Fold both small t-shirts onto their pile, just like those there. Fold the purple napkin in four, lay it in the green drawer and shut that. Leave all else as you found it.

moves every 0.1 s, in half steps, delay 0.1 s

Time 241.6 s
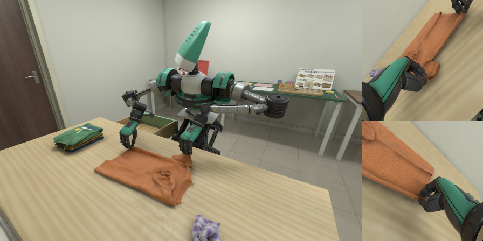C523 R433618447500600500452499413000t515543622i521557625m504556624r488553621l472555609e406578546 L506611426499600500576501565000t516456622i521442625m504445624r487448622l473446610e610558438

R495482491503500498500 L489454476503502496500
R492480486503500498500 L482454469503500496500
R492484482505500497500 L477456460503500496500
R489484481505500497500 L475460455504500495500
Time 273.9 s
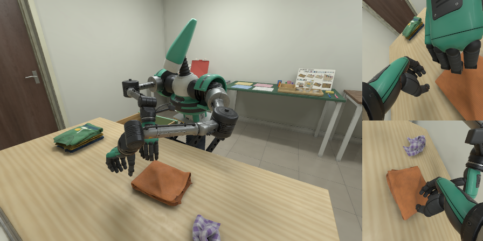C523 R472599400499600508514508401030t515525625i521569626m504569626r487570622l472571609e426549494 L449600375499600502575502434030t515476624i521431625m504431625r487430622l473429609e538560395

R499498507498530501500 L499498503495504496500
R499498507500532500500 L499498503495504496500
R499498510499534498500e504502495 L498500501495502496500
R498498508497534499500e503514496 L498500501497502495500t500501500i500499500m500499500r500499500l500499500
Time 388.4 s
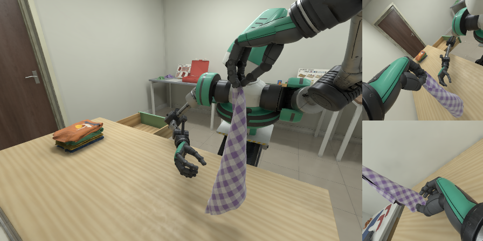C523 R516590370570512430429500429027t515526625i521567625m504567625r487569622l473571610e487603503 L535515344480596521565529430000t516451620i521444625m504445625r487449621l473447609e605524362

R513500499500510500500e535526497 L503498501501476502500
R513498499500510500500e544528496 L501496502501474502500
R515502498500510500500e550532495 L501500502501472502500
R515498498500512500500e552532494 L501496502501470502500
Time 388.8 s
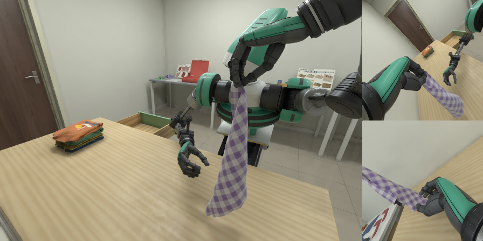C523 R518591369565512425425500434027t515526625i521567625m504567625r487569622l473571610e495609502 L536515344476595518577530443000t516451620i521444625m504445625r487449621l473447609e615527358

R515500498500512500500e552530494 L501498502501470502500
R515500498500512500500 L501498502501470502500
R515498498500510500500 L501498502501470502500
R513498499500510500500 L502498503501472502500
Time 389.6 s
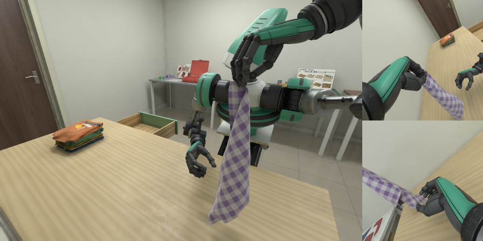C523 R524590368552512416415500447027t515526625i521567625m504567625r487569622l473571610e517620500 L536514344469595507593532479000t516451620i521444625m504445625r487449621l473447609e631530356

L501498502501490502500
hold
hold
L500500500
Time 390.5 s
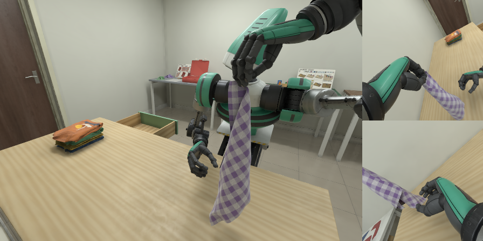C523 R525590368550512414414500450027t515526625i521567625m504567625r487569622l473571610e520621499 L536514344468594505594533487000t516451620i521444625m504445625r487449621l473447609e633531356

hold
hold
hold
hold
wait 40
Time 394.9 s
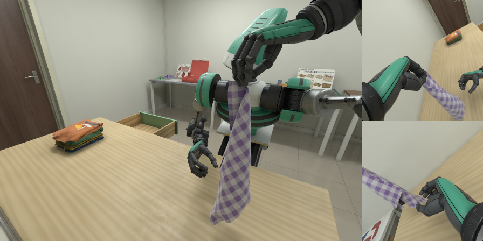C523 R525590368550512414414500450027t515526625i521567625m504567625r487569622l473571610e520621499 L536514344468594505594533487000t516451620i521444625m504445625r487449621l473447609e633531356

hold
hold
hold
hold
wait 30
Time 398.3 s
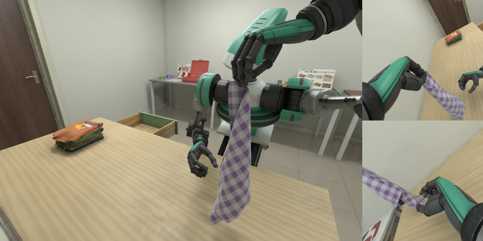C523 R525590368550512414414500450027t515526625i521567625m504567625r487569622l473571610e520621499 L536514344468594505594533487000t516451620i521444625m504445625r487449621l473447609e633531356

hold
hold
hold
hold
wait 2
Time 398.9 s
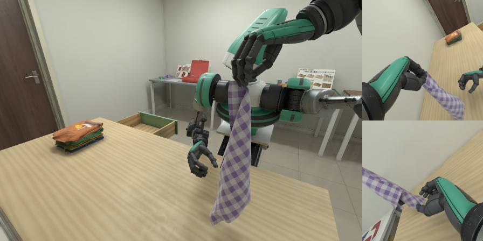C523 R525590368550512414414500450027t515526625i521567625m504567625r487569622l473571610e520621499 L536514344468594505594533487000t516451620i521444625m504445625r487449621l473447609e633531356

hold
hold
hold
hold
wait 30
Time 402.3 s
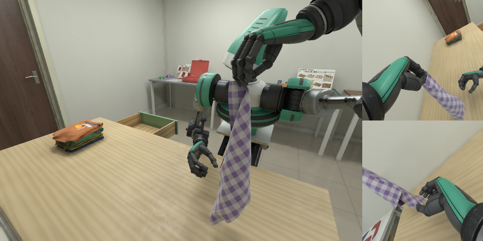C523 R525590368550512414414500450027t515526625i521567625m504567625r487569622l473571610e520621499 L536514344468594505594533487000t516451620i521444625m504445625r487449621l473447609e633531356

hold
hold
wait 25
Re467492502
Re432482501
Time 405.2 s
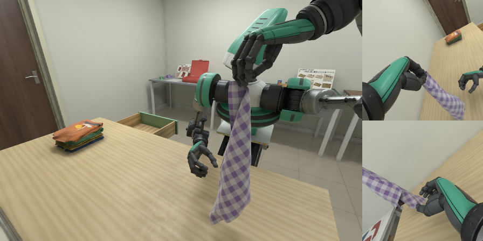C523 R525590368550512414414500450027t515526625i521567625m504567625r487569622l473571610e520621499 L536514344468594505594533487000t516451620i521444625m504445625r487449621l473447609e633531356

Re415472500
Re415466495
R500498500e415460492
R500498500e418456489
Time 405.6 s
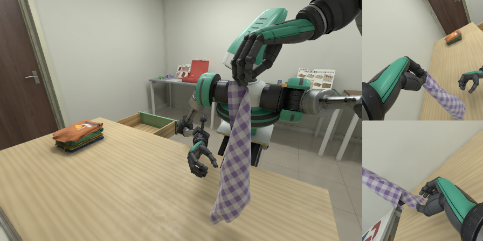C523 R525590368550512414413500450027t515526625i521567625m504567625r487569622l473571610e504615499 L536514344468594505594533487000t516451620i521444625m504445625r487449621l473447609e633531356

Re422450484
Re426446482
Re431444479
R500498500e437442478
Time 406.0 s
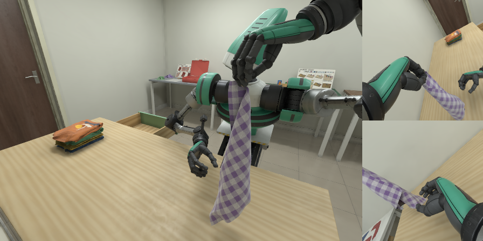C523 R525590368550512414413500450027t515526625i521567625m504567625r487569622l473571610e488605496 L536514344468594505594533487000t516451620i521444625m504445625r487449621l473447609e633531356

Re444440474
Re449440474
R498500501e459446477
R497498499500500500500e479468487
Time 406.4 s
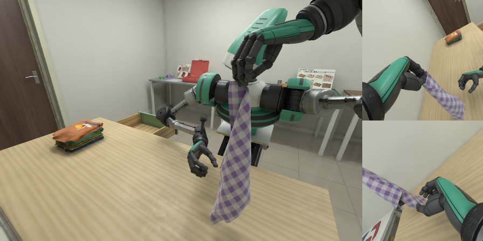C523 R525590368550512414414500450027t515526625i521567625m504567625r487569622l473571610e475593491 L536514344468594505594533487000t516451620i521444625m504445625r487449621l473447609e633531356

R500498500e493488495
hold
hold
hold
hold
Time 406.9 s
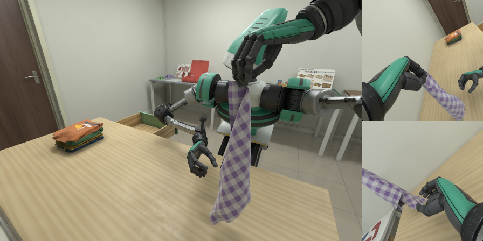C523 R525590368550512414413500450027t515526625i521567625m504567625r487569622l473571610e473588489 L536514344468594505594533487000t516451620i521444625m504445625r487449621l473447609e633531356

hold
hold
R500500500
hold
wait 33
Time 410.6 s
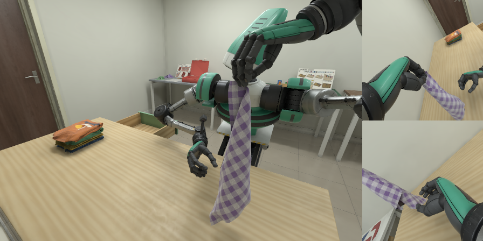C523 R525590368550512414414500450027t515526625i521567625m504567625r487569622l473571610e473588489 L536514344468594505594533487000t516451620i521444625m504445625r487449621l473447609e633531356

R505498497503504501500t500501500r500499500l500499500
R510496494504508503500r500498500l500498500e512518484
R517494493506510503500t500505499i500498500m500499500e520528478
R518494492508512502500t500501500m500498500l500498500e520530470
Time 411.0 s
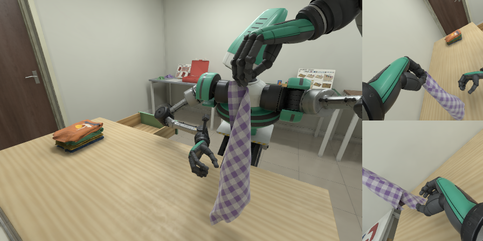C523 R526590367547514413412500453026t515527625i521567625m504567625r487567622l472569610e474590487 L536514344468594505594533487000t516451620i521444625m504445625r487449621l473447609e633531356

R517494490509514504500t500505499i500498500m500499500r500499500e521526460
R519494489509514504500t499500500m500499500r500499500
R523494487511514503500t500504499i500498499
R523492487511516503500t500499500i500499500m500498500r500499500l500499499
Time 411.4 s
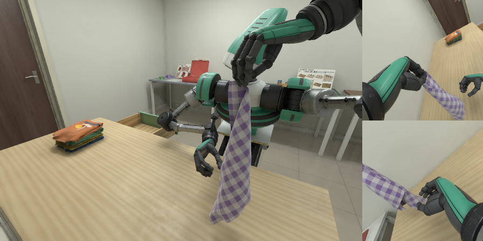C523 R530589365537522410407501462020t515530624i521565625m504566625r487566622l472568610e478596479 L536514344468594505594533487000t516451620i521444625m504445625r487449621l473447609e633531356

R523492487511516503500t500503500i500498500m500499500r500499500
R524492489511516503500t500499501i500500501m500499501r500498500l500498500
R523492487511514503500t500501500i500499500m500499500
R521494488511514503500t501507498i500496499m500497499
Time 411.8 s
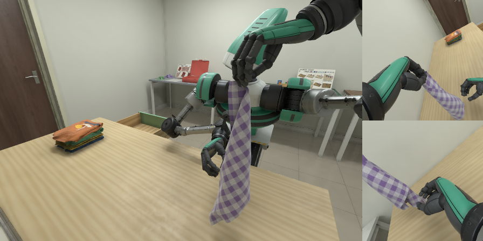C523 R534588362526530408404502473018t515531624i521564625m504564626r487564622l472566609e485601468 L536514344468594505594533487000t516451620i521444625m504445625r487449621l473447609e633531356

R519494489509514504500t500499500i500499500m500499500r500499500e531504448
R519494489509512504500i500501500l500499500
R516494491506510503500t499500500i500499500m500499500
R513496495505508502500t500499501i500500501m500499500
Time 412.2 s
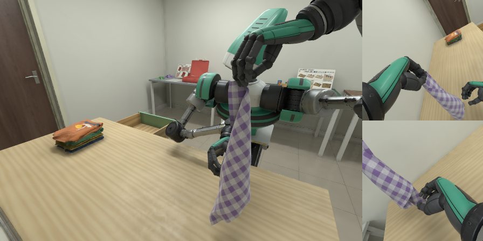C523 R538587360516537409402501483016t515532624i521563625m504563625r487563622l472565609e492602457 L536514344468594505594533487000t516451620i521444625m504445625r487449621l473447609e633531356

R508496498503506501500i500500501
Ri500501500
hold
hold
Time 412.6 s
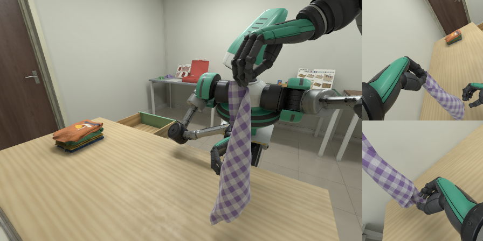C523 R539586359513539409401500486016t515531625i521562625m504562625r487563622l472565609e496602453 L536514344468594505594533487000t516451620i521444625m504445625r487449621l473447609e633531356

R500500500
hold
hold
hold
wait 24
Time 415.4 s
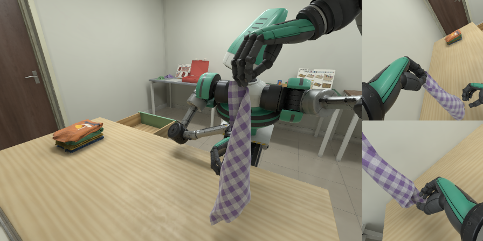C523 R539586359513539409401500486016t515531625i521563625m504562625r487563622l472565609e496602453 L536514344468594505594533487000t516451620i521444625m504445625r487449621l473447609e633531356

hold
hold
hold
hold
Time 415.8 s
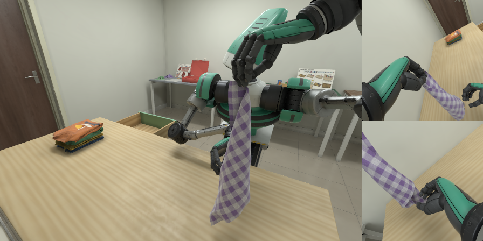C523 R539586359513539409401500486016t515531625i521563625m504562625r487563622l472565609e496602453 L536514344468594505594533487000t516451620i521444625m504445625r487449621l473447609e633531356

hold
hold
hold
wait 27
R503500496503500501500
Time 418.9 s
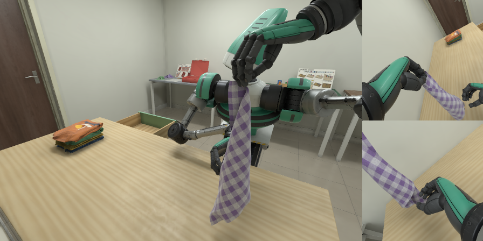C523 R539586359513539409401500486016t515531625i521563625m504562625r487563622l472565609e496602453 L536514344468594505594533487000t516451620i521444625m504445625r487449621l473447609e633531356

R504500491
R507498487503498501500
R508498486
R508498486503498501500
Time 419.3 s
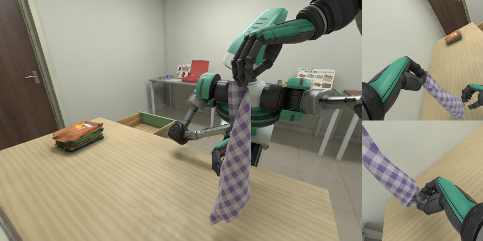C523 R540586357514540410401500485016t515531625i521563625m504562625r487563622l472565609e497602451 L536514344468594505594533487000t516451620i521444625m504445625r487449621l473447609e633531356

R507500484
R509500483502498499500
R511500482504498500500
R509498483
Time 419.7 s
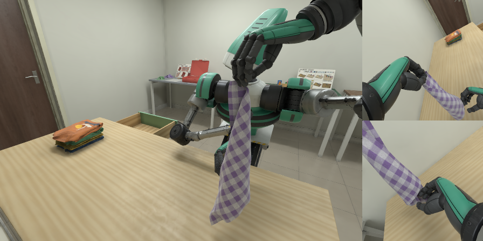C523 R542587353515542411401500484016t515531625i521563625m504562625r487563622l472565609e499602449 L536514344468594505594533487000t516451620i521444625m504445625r487449621l473447609e633531356

R509498483503498501500e505490484
R507500484503498501500
R507500487
R507498487503500501500
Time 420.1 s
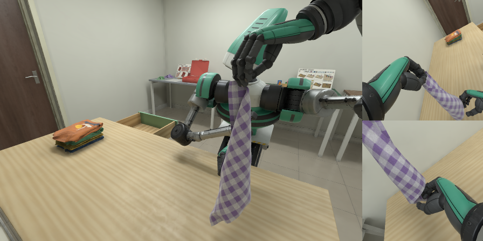C523 R544587350515544412401500483016t515531625i521563625m504562625r487563622l472565609e501600445 L536514344468594505594533487000t516451620i521444625m504445625r487449621l473447609e633531356

R506498490
hold
R502500499500498500500
hold
